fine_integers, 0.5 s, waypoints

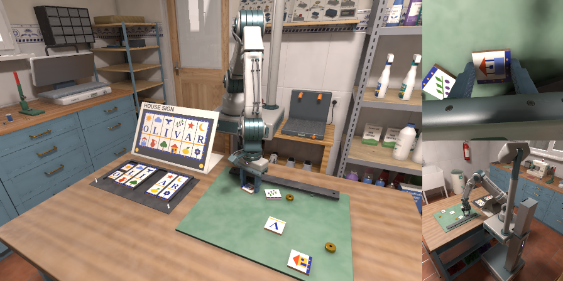R 494 221 22, 0 0 -100, -32 -95 0, 49. Base. Camera 1156 413 531, -80 -42 -43, -45 89 -3
49405,22121,2234,30990,-5151,-23,4882,0,0,0

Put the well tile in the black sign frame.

49342,22067,3514,30979,-5125,10,3910,1,1,-2
